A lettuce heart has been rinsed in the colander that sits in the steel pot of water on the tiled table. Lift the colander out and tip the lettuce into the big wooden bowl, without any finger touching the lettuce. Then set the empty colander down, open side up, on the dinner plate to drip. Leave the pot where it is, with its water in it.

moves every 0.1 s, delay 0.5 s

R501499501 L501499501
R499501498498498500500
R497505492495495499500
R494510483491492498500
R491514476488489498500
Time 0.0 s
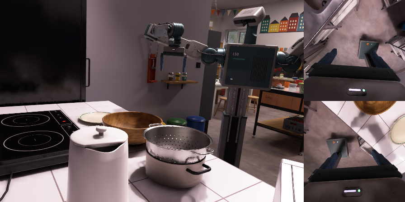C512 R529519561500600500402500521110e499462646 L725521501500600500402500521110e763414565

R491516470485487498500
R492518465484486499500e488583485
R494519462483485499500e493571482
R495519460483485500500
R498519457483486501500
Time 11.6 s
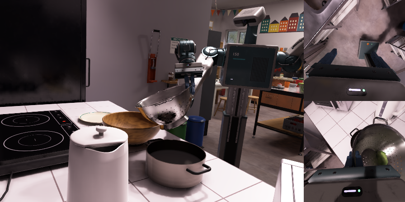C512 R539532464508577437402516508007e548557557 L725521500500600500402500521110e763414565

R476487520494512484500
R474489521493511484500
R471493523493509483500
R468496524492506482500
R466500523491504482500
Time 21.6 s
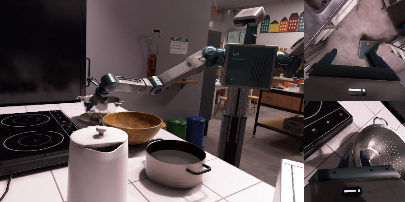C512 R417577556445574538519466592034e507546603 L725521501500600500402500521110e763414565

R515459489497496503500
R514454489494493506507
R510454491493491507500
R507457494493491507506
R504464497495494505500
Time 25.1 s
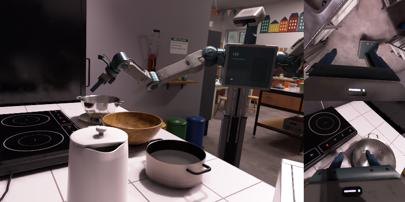C512 R425548549433571523509478597070e502539612 L725521501500600500402500521110e763414565

done
